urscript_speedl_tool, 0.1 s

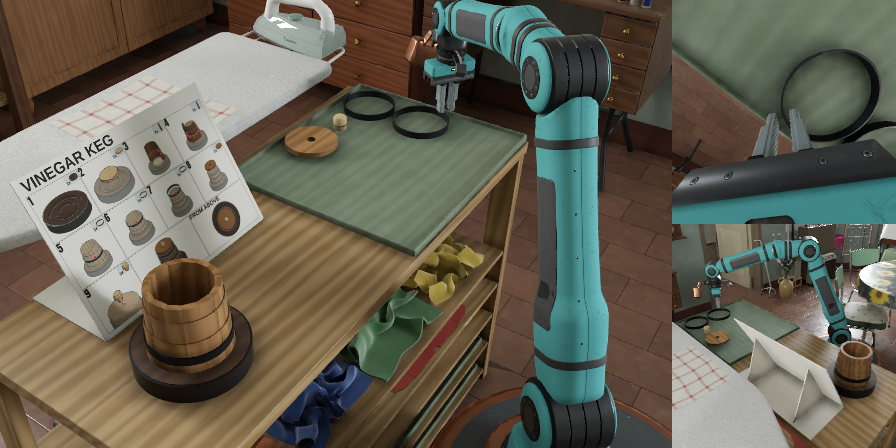R 265 892 1666, 0 100 0, -93 0 -37, 17. Camera 938, 0 60 80, 100 0 0

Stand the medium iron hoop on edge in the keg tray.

speedl(in_tool([0.003, 0.002, 0.043, 0.00, 0.00, 0.00]), a=5)
rq_move(215)
